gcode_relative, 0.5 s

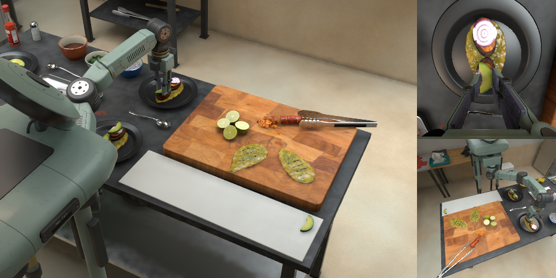R 857 120 53, 0 0 -100, -7 -100 0, 23. Base. Camera -512 -810 1228, 67 36 -66, 48 -88 1

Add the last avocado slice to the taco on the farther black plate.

G91 G1 X-0.2 Y-0.2 Z15.7 A0.0 B0.0 C0.0 S28.0
